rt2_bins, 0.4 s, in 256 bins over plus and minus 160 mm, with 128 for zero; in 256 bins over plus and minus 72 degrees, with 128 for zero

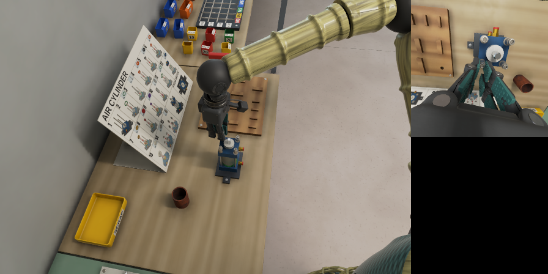R 691 -187 148, -1 0 -100, -13 99 0, 11. Base. Camera 403 276 921, 33 -46 -83, -86 -51 -7

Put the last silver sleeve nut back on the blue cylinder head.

0 128 128 125 128 128 128 255 128 128 128
